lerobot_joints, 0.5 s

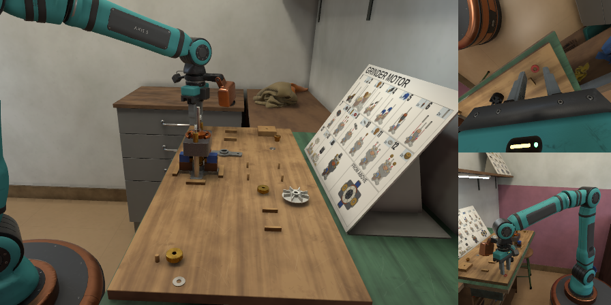R joints -52 4 104 0 72 60, 447 490 54, 0 -1 -100, 14 99 -1, 34. Camera 807 -484 357, -22 90 -38, 97 25 2
{"j1.pos": -51.9, "j2.pos": 4.1, "j3.pos": 104.2, "j4.pos": -0.3, "j5.pos": 71.8, "j6.pos": 59.9, "grip.pos": 31}

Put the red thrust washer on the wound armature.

{"j1.pos": -51.8, "j2.pos": 4.3, "j3.pos": 104.7, "j4.pos": -0.1, "j5.pos": 70.9, "j6.pos": 59.8, "grip.pos": 31}
